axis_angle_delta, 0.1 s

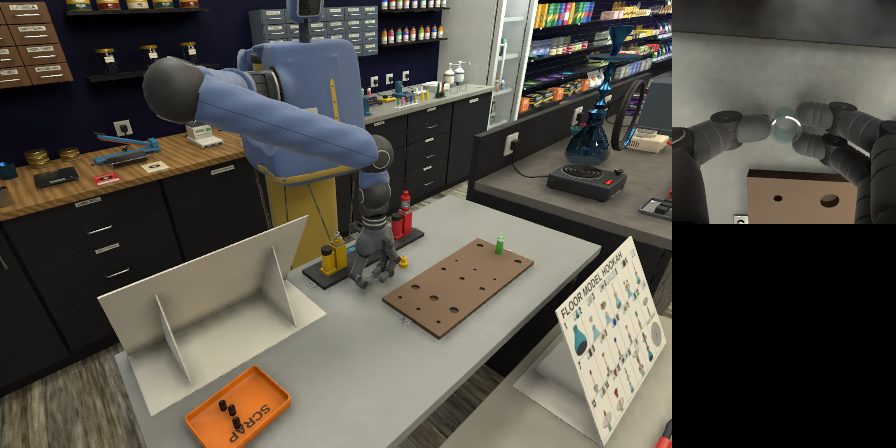R 677 -110 10, -1 -1 -100, -22 97 0, 18, tips 0 -22 158, 15 19 160, -15 18 160. Base. Camera 1379 -538 640, -80 37 -48, 44 89 -5

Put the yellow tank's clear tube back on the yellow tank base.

position: 0.0 0.0 1.1; gripper: 1.5; thumb: 0.0 0.2 -0.1; index: 0.0 -0.2 -0.1; middle: 0.0 -0.1 -0.1
base: 0.0 0.0 0.0
